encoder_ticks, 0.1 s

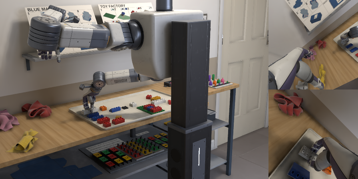R joints 44 -5 -67 58 6 -64 62, 603 100 29, 0 0 -100, 100 5 0, 26, tips 15 25 124, 23 66 125, 6 66 125, -10 40 62, -21 39 56. L joints 67 106 -51 137 85 -66 37, 380 381 397, 0 0 -100, -100 0 0, 96, tips 15 12 123, 21 -106 124, 4 -106 125, -13 -107 122, -28 -104 102. Torso joints 785. Base. Camera -1052 956 658, 78 -56 -27, -59 -81 -3
2554,1987,1285,2704,2117,1318,2757,26,15,25,124,23,66,125,6,66,125,-10,40,62,-21,39,56,2808,3258,1470,3606,3018,1295,2471,96,15,12,123,21,-106,124,4,-106,125,-13,-107,122,-28,-104,102,785,0,0,2048

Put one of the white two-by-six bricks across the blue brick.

2573,2067,1249,2834,2181,1286,2732,11,17,49,116,22,53,121,5,54,120,-10,40,59,-20,39,54,2809,3258,1471,3608,3018,1294,2473,96,15,12,123,21,-106,124,4,-106,125,-13,-107,122,-28,-104,102,785,0,0,2048
